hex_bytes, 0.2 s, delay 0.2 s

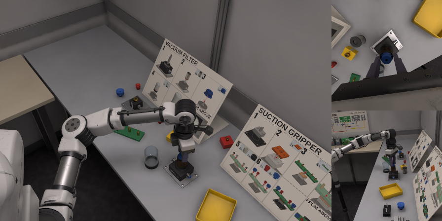R 73 890 649, 2 100 0, 23 -1 -97, 36. Camera 1010, 1 71 70, 100 -1 0

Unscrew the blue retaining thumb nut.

8027FC7FF800800800FEE
